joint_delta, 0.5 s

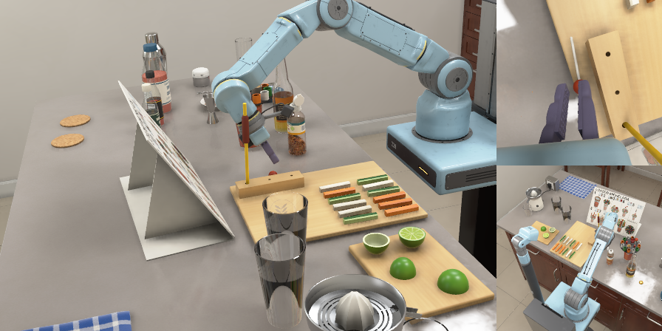R joints -1 52 17 72 -23 94 -12, 599 153 72, -43 22 -88, 11 98 19, 13. Torso joints 576. Base. Camera 930 1490 714, -18 -89 -43, -97 23 -8

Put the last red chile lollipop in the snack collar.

R497500499522515471511500 B500500500
